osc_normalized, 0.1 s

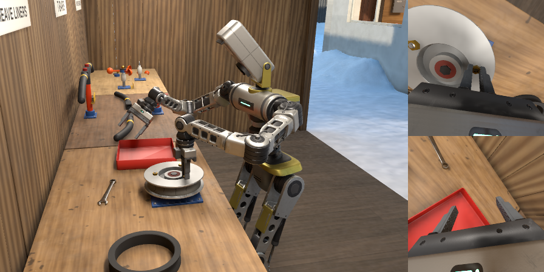R 541 -328 170, 71 5 -71, 59 -60 54, 88. L 456 121 111, 0 0 -100, 9 100 0, 16. Base. Camera 1026 1362 753, -44 -84 -33, -89 46 0

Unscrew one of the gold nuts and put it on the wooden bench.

[0.000, 0.000, 0.000, 0.000, 0.000, 0.000, -0.60, 0.000, 0.000, 0.000, -0.003, -0.007, 0.323, 0.85, 0.000, 0.000, 0.000]
